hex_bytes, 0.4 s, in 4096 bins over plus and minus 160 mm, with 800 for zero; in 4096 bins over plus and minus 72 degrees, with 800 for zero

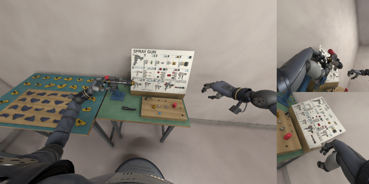R 419 422 369, 4 91 41, -51 -33 79, 30, tips 15 24 125, 24 69 126, 6 69 125, -10 40 66, -22 39 59. L -193 405 430, 100 0 -8, -6 61 -79, 22, tips 17 -28 124, 24 -65 125, 5 -64 126, -9 -41 57, -22 -40 53. Base. Camera 1394, 0 74 67, 100 0 0

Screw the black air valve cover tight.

800800800800800800AFE80080080080080080080080080080080080080080080080280B8007F680868DBA67F38058008027E180180D7EB8007FF8108527F4802829800800800
